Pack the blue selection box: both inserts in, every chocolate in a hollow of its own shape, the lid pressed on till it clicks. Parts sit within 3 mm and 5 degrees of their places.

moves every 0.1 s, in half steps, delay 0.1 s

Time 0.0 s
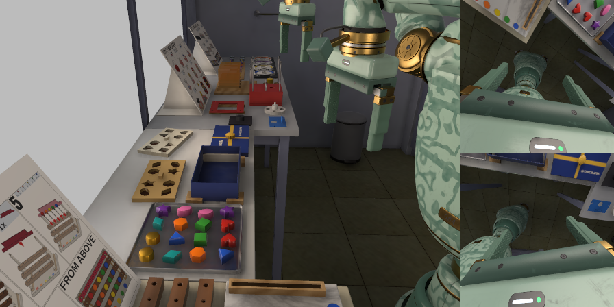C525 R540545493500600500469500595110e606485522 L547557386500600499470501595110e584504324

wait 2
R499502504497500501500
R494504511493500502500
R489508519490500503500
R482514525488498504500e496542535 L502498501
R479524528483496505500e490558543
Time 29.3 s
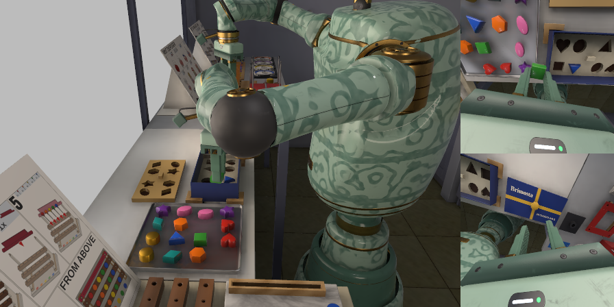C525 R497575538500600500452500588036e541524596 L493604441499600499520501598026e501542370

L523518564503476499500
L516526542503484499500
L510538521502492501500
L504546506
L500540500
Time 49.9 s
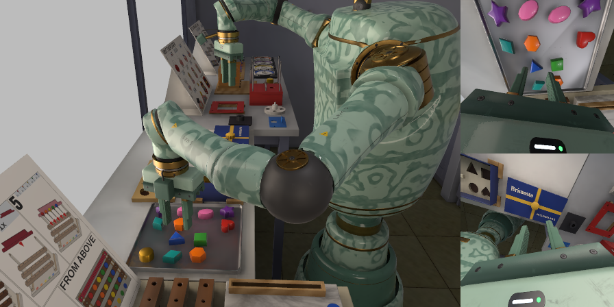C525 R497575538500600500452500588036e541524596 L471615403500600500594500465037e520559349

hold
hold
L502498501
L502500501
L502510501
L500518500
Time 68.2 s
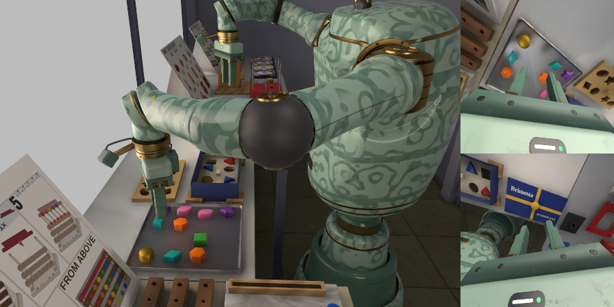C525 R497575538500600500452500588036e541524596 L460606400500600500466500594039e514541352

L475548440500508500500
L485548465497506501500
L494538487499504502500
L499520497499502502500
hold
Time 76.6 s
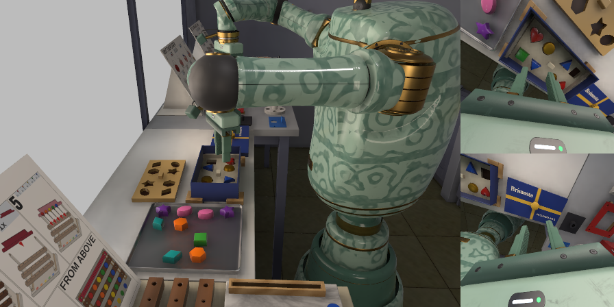C525 R497575538500600500452500588036e541524596 L492603456500600501463499593037e495535384

L480502397498518499500e535516404
L480502397498518499500e541512406
L480502397497518501500e545510412
L478502396498518499500e553510415
L478502396498518499500
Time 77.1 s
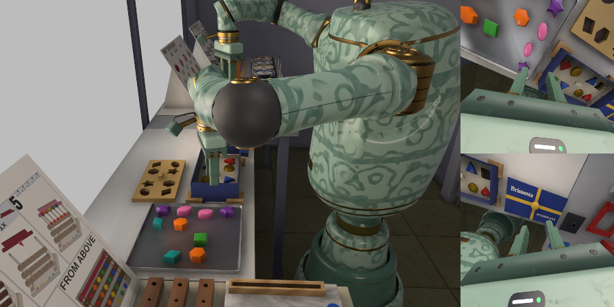C525 R497575538500600500452500588036e541524596 L487604428500600501480499598037e508539359

L482510398498516499500
L482520404498516499500
L483536419497516501500
L489548438499514502500
L494548464500510500500
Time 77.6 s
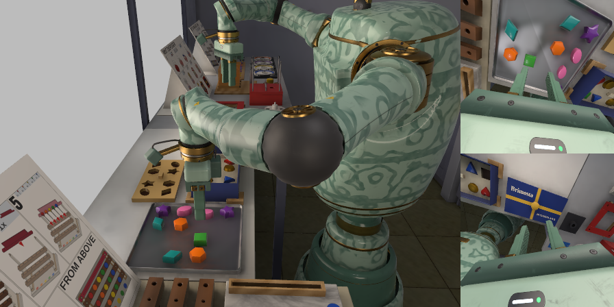C525 R497575538500600500452500588036e541524596 L482611405500600501496499600037e522544344

L497538484498506499500
L499520496497504501500
L500506500
hold
hold
L500510500500498500500
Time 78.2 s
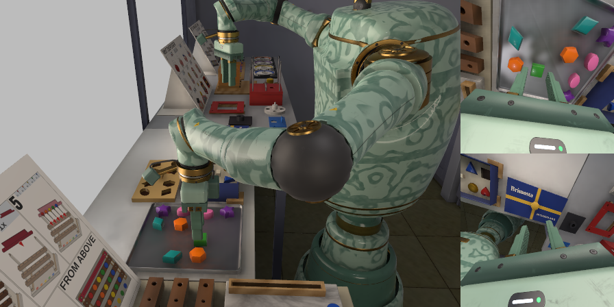C525 R497575538500600500452500588036e541524596 L482617403500600500499500600037e522546344

L499520502
L500522500
L502518501
L500510500
L500504500
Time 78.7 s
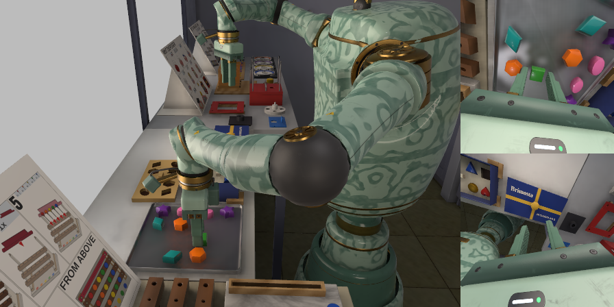C525 R497575538500600500452500588036e541524596 L482621403500600500498500600037e522549345

hold
L502498501500500500489
hold
L500500500500500500497
hold
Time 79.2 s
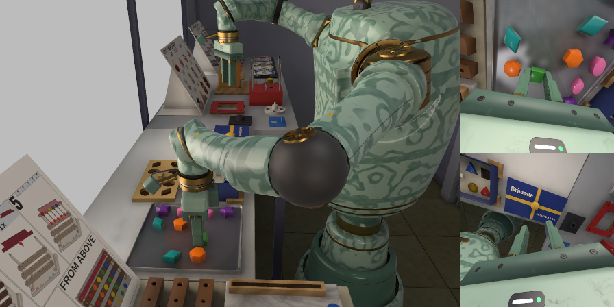C525 R497575538500600500452500588036e541524596 L482622403500600500498500600026e522549345

hold
L502490501502500501496
L502482501502500501509
L501472498500500500490
L499464502498500499509
L502448518500500500490
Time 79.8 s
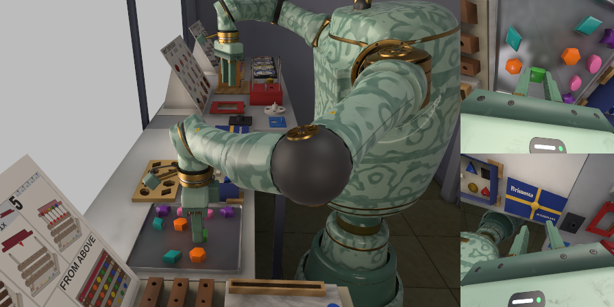C525 R497575538500600500452500588036e541524596 L482617403500600500498500600026e522546344

L503434537500502500500
L502444565
L502462588500502500500
L502480599500504500500
L503492603
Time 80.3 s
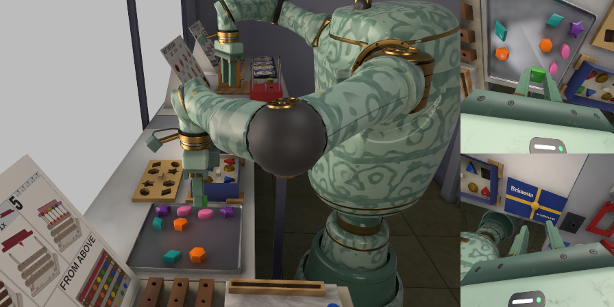C525 R497575538500600500452500588036e541524596 L482604419499600500500500600025e510540356

L502496605503502499500
L503498603503502499500
L503500603502504501500
L503500603
L503498603502502501500
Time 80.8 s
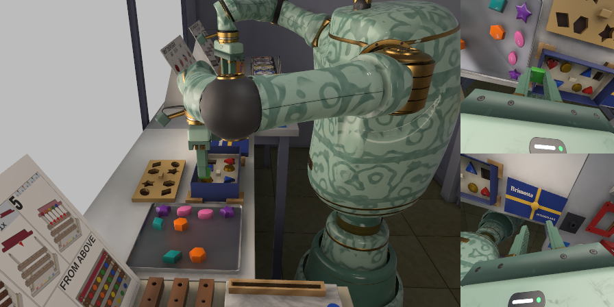C525 R497575538500600500452500588036e541524596 L482604448500600500502500600025e496539380

L503498603502502501500
L503500603
L503500603502504501500e491510601
L502504599e497516595
L502510594e504516589
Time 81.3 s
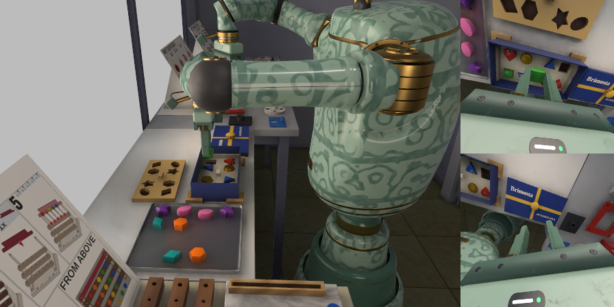C525 R497575538500600500452500588036e541524596 L483604476501600500505500600025e492540408

L501518573501502503500
L501526549
L500538523
L499546504
L499540497
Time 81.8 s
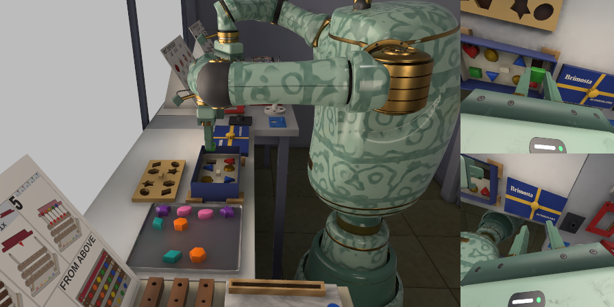C525 R497575538500600500452500588036e541524596 L483611491500600500506500600025e494546420

L499528497
L500514500
L500504500
hold
hold
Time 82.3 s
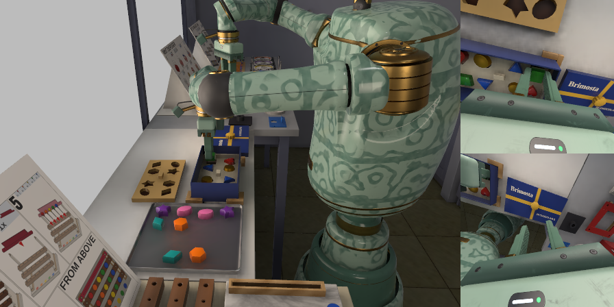C525 R497575538500600500452500588036e541524596 L483617491500600500506500600025e494549420

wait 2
L503504499
L503510497
L503510499
L503508499
L502508501
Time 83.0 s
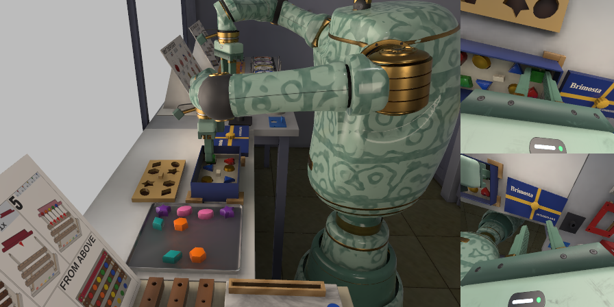C525 R497575538500600500452500588036e541524596 L483618490500600500506500600025e494550420

L500510500
L500508500
L501506498500500500510
L501504498500500500503
hold
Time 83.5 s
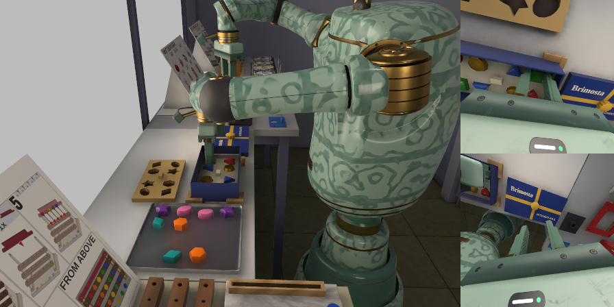C525 R497575538500600500452500588036e541524596 L483621490500600500506500600035e495551420

hold
L502498501
hold
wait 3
L500484500
L500464500
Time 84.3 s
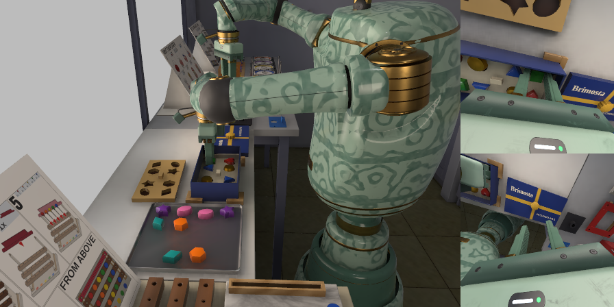C525 R497575538500600500452500588036e541524596 L483621490500600500506500600028e494550420

L500448500
L503440499500502500500
L501452498500516500500
L495468496500530500500
L483478489500534500500
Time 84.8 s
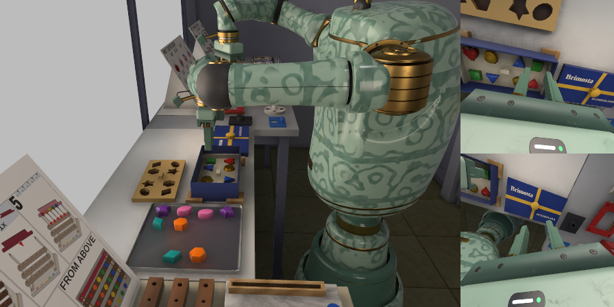C525 R497575538500600500452500588036e541524596 L483608490499600500514500599028e493543419

L474480484500536500500
L468486478498536499500
L464490476498536499500
L462496475500536500500
L462500475500536500500
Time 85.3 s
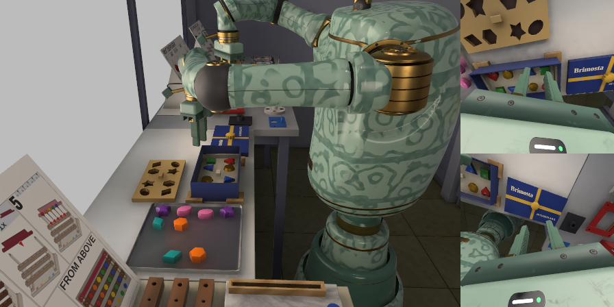C525 R497575538500600500452500588036e541524596 L474604485500600500547500588028e493544414

L463500474500536500500
L462498475499536502500
L462500475499536502500
L462502475500536500500
L462506475500536500500
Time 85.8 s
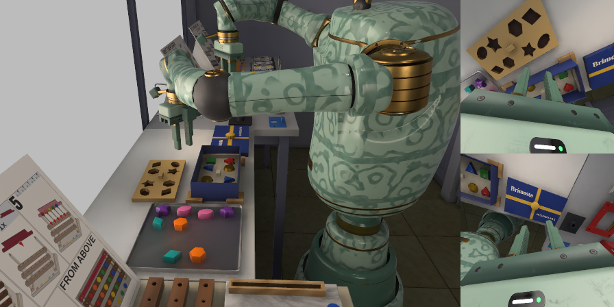C525 R497575538500600500452500588036e541524596 L464604478500600500575500567028e493548412

L464508476499536502500
L466512477499534502500
L465516479500534500500
L469524480500536500500
L474530484501536503500
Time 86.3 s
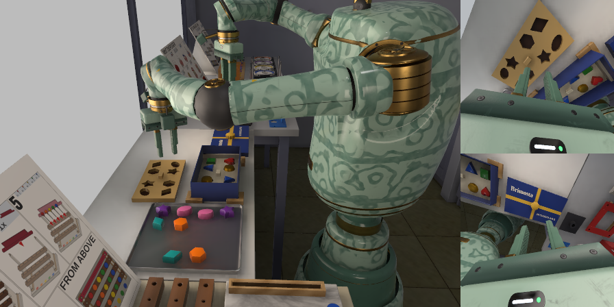C525 R497575538500600500452500588036e541524596 L453607472501600500593499537028e494552412

L483532489501536503500
L490532492499536502500
L495526496499536502500
L498516499499532502500
L500508500500520500500
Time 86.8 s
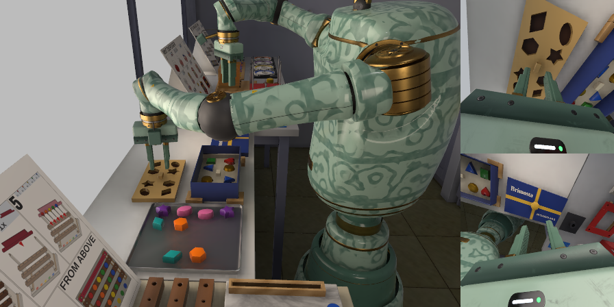C525 R497575538500600500452500588036e541524596 L450616470500600500600500503028e495558413

hold
hold
hold
L502510501
L503522503
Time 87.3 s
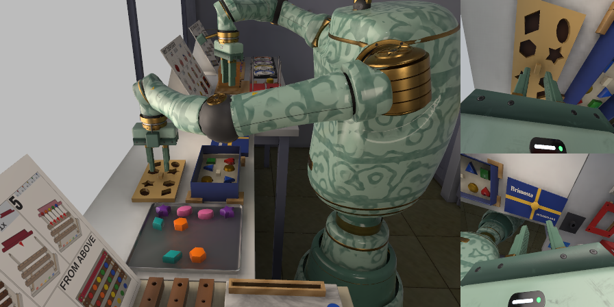C525 R497575538500600500452500588036e541524596 L450617470500600500600500498028e495559413

L503526503
L502522501
L500512500
hold
L502498501
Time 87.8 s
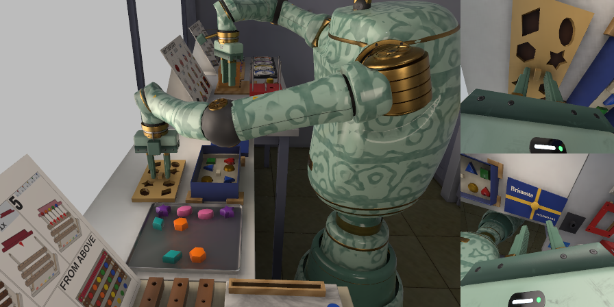C525 R497575538500600500452500588036e541524596 L450622470500600500600500498028e496561415

L502498501500500500471
hold
hold
hold
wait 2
L501486498
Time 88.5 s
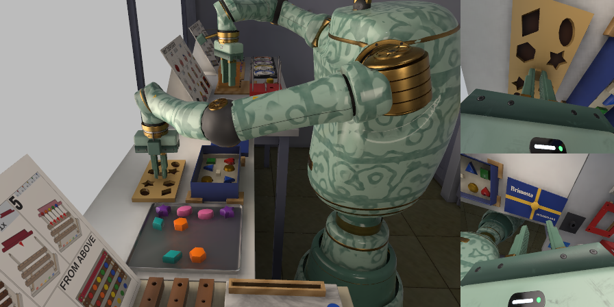C525 R497575538500600500452500588036e541524596 L450622470500600500600500498011e496561415

L501474498
L502462501
L504452499
L522440499500502500500
L542438501
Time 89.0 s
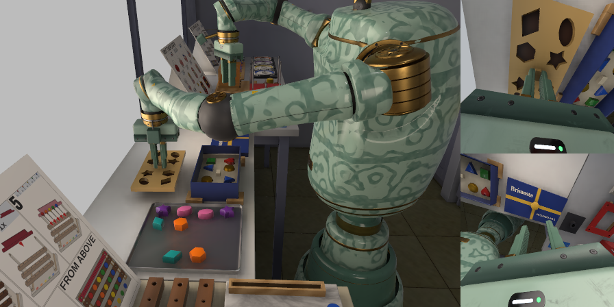C525 R497575538500600500452500588036e541524596 L452611470499600500600501498011e494556411

L568452501500502500500
L590472503
L601486503499504497500
L602496501
L596502501
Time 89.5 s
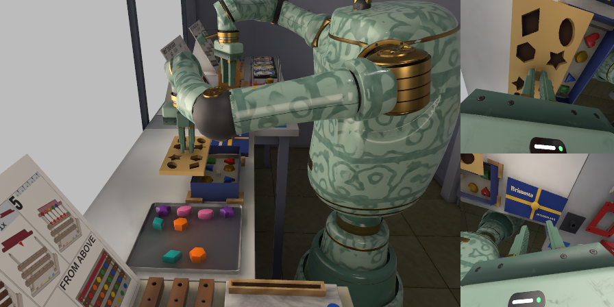C525 R497575538500600500452500588036e541524596 L475603471499600500600501495011e493552400

L582506502499502497500
L561510501
L540512500501502498500
L521508501
L506502500
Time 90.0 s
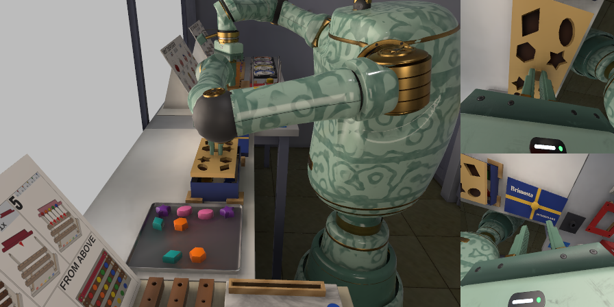C525 R497575538500600500452500588036e541524596 L490605471500600500600500494011e494552399

hold
hold
L503508499498500499500e503512503
L503516499
L500520500
L500522500
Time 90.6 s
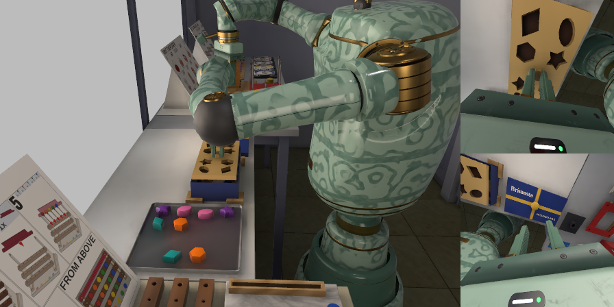C525 R497575538500600500452500588036e541524596 L490608471500600499600500494011e494555399

L500526500
L500526500
L503522499
L503516499500500500513
hold
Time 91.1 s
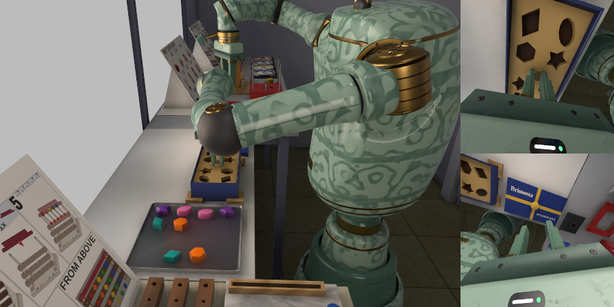C525 R497575538500600500452500588036e541524596 L490615471500600500600500494011e495559399

hold
L500500500
hold
hold
L502478501
L501456498500496500500
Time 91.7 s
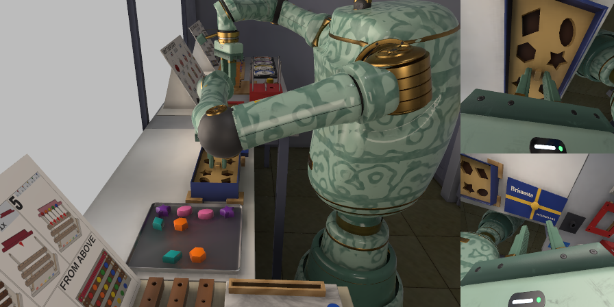C525 R497575538500600500452500588036e541524596 L490613471500600500600500494024e495558399

L498450489500484500500
L495460473500472500508
L487474448500464500500
L481484425500462500500e510486427
L480492410500464500500
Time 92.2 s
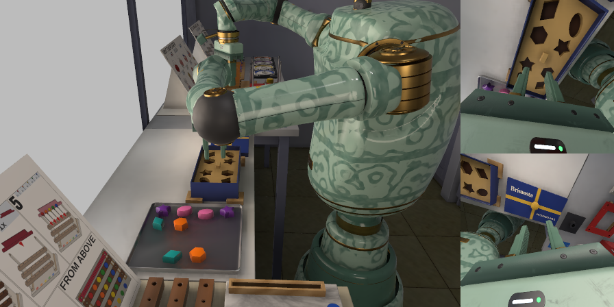C525 R497575538500600500452500588036e541524596 L487604460500600500598500520032e495550388

L479498405500464500500
L477498406500464500500
L477498406498464499500
L478500404498464499500
L478500403500464500500
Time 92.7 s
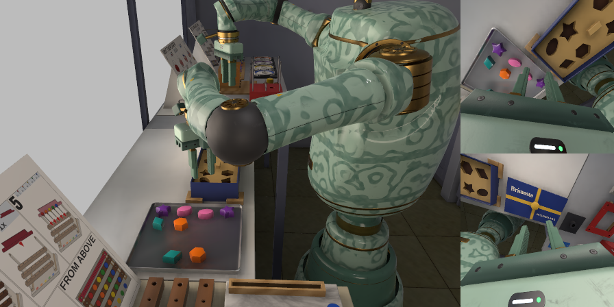C525 R497575538500600500452500588036e541524596 L481604434500600500585500553032e504547365

L478500404500464500500
L478500404500464500500
L477500406498464499500
L478502404498464499500
L479510407500464500500
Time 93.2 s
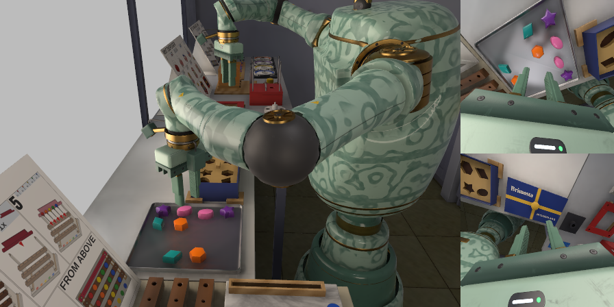C525 R497575538500600500452500588036e541524596 L475604408500600500562500579032e517545349

L477522411500464500500
L483536425500464500500
L488546445499464502500
L493544468499464502500
L496534488500466500500
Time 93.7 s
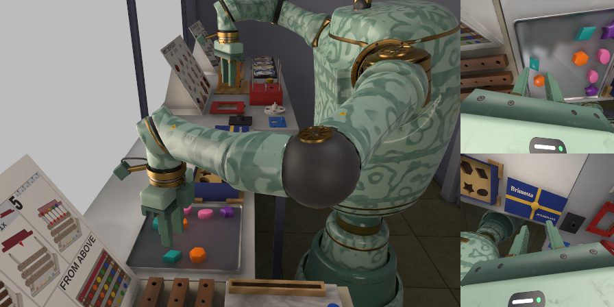C525 R497575538500600500452500588036e541524596 L470614390500600501531500595032e525548343

L499520497500478500500
hold
hold
L502498501
L502500501
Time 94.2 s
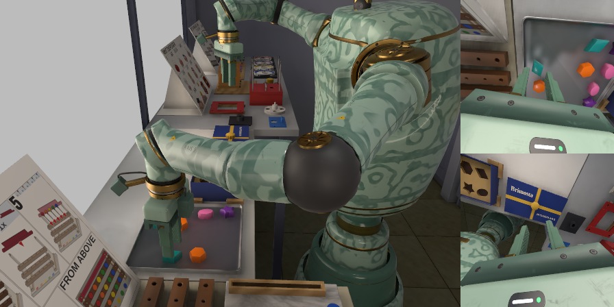C525 R497575538500600500452500588036e541524596 L470617390500600500522500598032e525549343

L499508502
L497518501
L500522500
L500518500
L500508500
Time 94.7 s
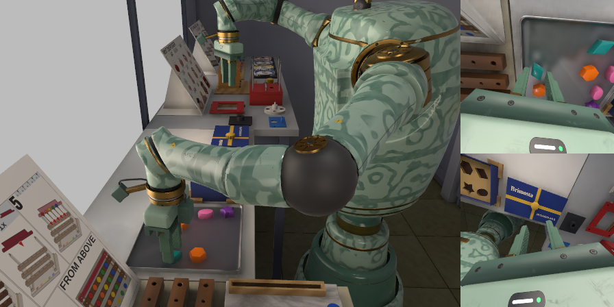C525 R497575538500600500452500588036e541524596 L470621390500600501522499598032e524551344

hold
hold
L500500500498500499486
hold
hold
hold
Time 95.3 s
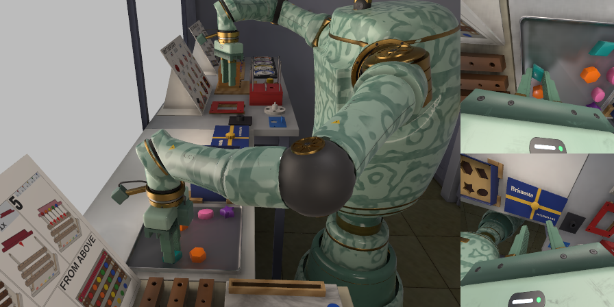C525 R497575538500600500452500588036e541524596 L470622390500600500522500598021e524551344

hold
L502498501502500501496
hold
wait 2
L501478498
L501452503500498500500
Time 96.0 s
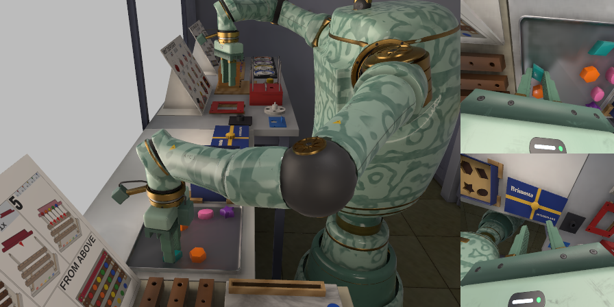C525 R497575538500600500452500588036e541524596 L470621390500600500522500598021e524551343

L508434518500490500500
L517430536498480499500
L529444562498474499500
L537464584501472498500
L540480595501472498500
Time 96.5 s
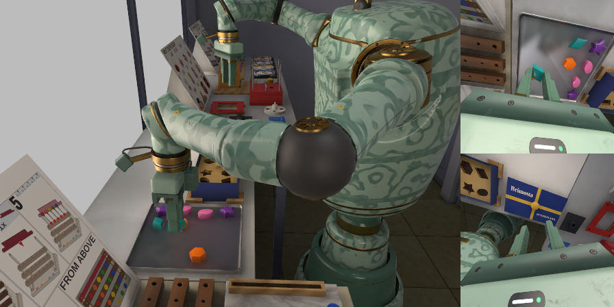C525 R497575538500600500452500588036e541524596 L474605400499600500506500600021e520544346

L541492598501472498500
L543498599502472501500
L543498599502472501500
L544498599500472500500
L543500597503472499500e452496572
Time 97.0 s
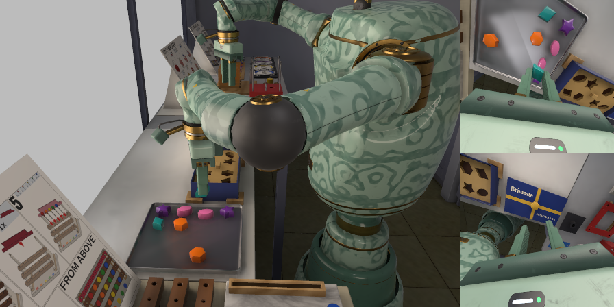C525 R497575538500600500452500588036e541524596 L485603427499600499479501598021e506540361

L542504594503472499500e457500576
L538510588502474501500
L530518570502478501500
L521524548502484501500
L511524521503492499500
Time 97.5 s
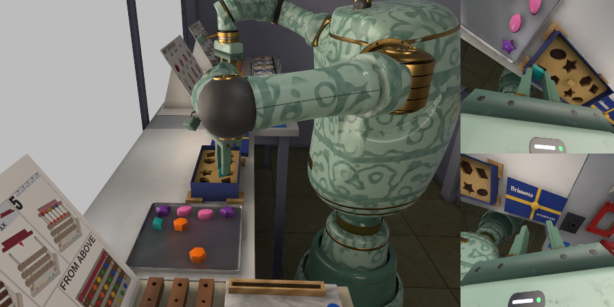C525 R497575538500600500452500588036e541524596 L495607450500600500457500590021e497541379

L504522506
L500512500500500500500
hold
hold
hold
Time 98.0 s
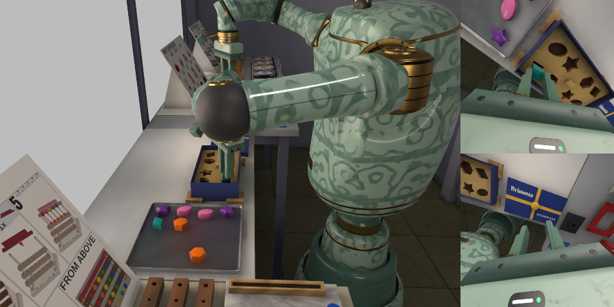C525 R497575538500600500452500588036e541524596 L496610452500600500455500589021e497543380

L501506498
L501512498
L500510500
L500508500
L502508501
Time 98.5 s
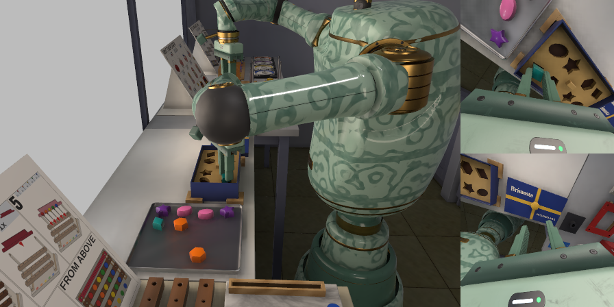C525 R497575538500600500452500588036e541524596 L496612452500600500455500589021e497545380

L502508501
L501508498
L501508498500500500510
L500504500500500500503
hold
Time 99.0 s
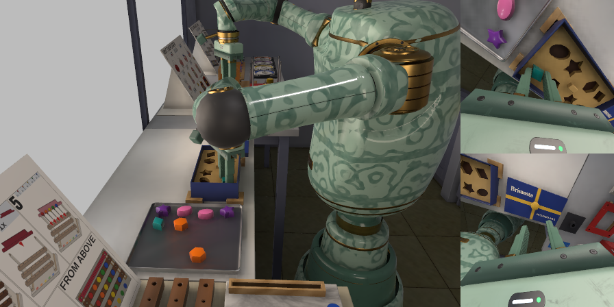C525 R497575538500600500452500588036e541524596 L496615451500600500455500589031e497546380

hold
hold
hold
L503478499
L501458498
L489452494500504500500
